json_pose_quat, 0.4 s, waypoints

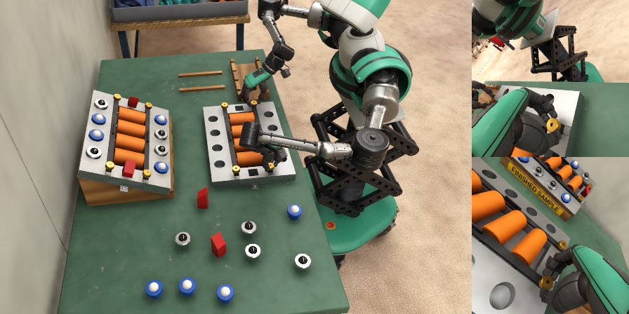R 433 -8 55, 0 0 -100, 100 9 0, 19, tips 15 30 124, 24 64 126, 6 64 125, -10 43 56, -22 41 51. L 432 335 55, 2 -1 -100, 70 71 1, 19, tips 15 -31 124, 24 -65 125, 6 -66 125, -10 -42 56, -22 -42 51. Base. Camera 657 1311 1061, -8 -71 -70, -99 12 0
{"right": {"position": [0.433, -0.008, 0.055], "rotation": [0.000, -0.674, -0.739, 0.000], "gripper": 0.019, "thumb": [0.015, 0.030, 0.124], "index": [0.024, 0.064, 0.126], "middle": [0.006, 0.064, 0.125], "ring": [-0.010, 0.043, 0.056], "little": [-0.022, 0.041, 0.051]}, "left": {"position": [0.432, 0.335, 0.055], "rotation": [0.009, 0.378, 0.926, 0.000], "gripper": 0.019, "thumb": [0.015, -0.031, 0.124], "index": [0.024, -0.065, 0.125], "middle": [0.006, -0.066, 0.125], "ring": [-0.010, -0.042, 0.056], "little": [-0.022, -0.042, 0.051]}, "base": [0.000, 0.000, 0.000]}

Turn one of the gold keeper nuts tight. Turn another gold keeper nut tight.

{"right": {"rotation": [-0.004, -0.795, -0.606, -0.005], "gripper": 0.023, "thumb": [0.015, 0.029, 0.124], "index": [0.025, 0.068, 0.126], "middle": [0.006, 0.066, 0.125], "ring": [-0.010, 0.042, 0.056], "little": [-0.021, 0.041, 0.051]}, "left": {"position": [0.433, 0.333, 0.055], "rotation": [0.005, 0.536, 0.844, 0.002], "gripper": 0.023, "thumb": [0.015, -0.029, 0.124], "index": [0.024, -0.068, 0.125], "middle": [0.006, -0.069, 0.124], "ring": [-0.011, -0.042, 0.056], "little": [-0.022, -0.041, 0.051]}}
